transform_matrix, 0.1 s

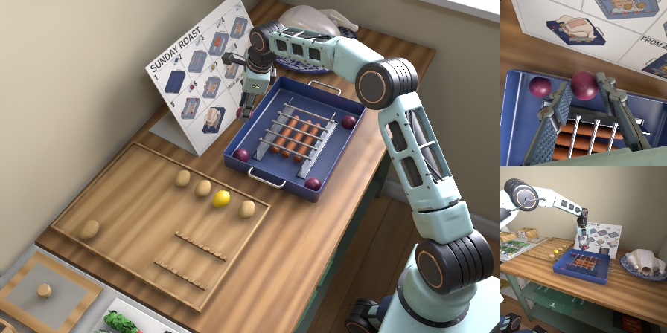R 658 -301 110, 24 0 -97, 47 -87 12, 42. Base. Camera 130 609 1148, 31 -55 -78, -87 -49 0
matrix: 0.847 0.475 0.241 0.658 0.489 -0.872 -0.001 -0.301 0.210 0.119 -0.970 0.110; gripper: 0.042
base: 0.000 0.000 0.000

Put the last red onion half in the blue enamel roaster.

matrix: 0.911 0.341 0.232 0.649 0.360 -0.932 -0.043 -0.355 0.202 0.123 -0.972 0.109; gripper: 0.038
